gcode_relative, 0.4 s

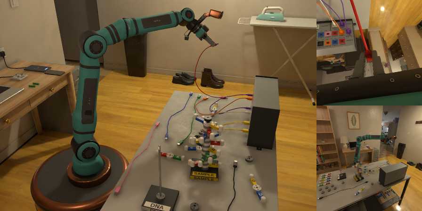R 673 530 372, 71 17 -68, -23 97 0, 15. Base. Camera 917 -1151 897, -29 82 -49, 95 32 -2

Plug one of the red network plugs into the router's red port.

G91 G1 X56.9 Y-79.4 Z-66.8 A-1.0 B4.5 C-5.9 S0.0
